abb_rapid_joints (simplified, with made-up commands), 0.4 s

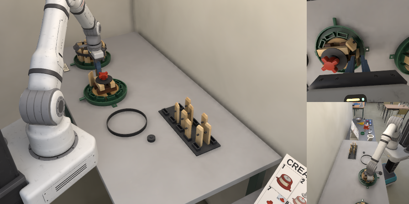R joints -33 45 93 0 42 57, 553 315 98, 0 0 -100, 41 91 0, 17. Torso joints 548. Base. Camera -313 -759 896, 62 51 -60, 62 -78 -2
MoveAbsJ [-32.6,45.3,92.9,0.1,41.9,56.7], v10, fine, tool0;
g_MoveTo 17.5;
Set_torso [548.3];
Set_base [0.0,0.0,0.0];

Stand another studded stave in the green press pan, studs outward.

MoveAbsJ [-32.6,43.7,93.0,0.1,43.4,56.7], v20, fine, tool0;
Set_base [0.2,0.0,0.0];
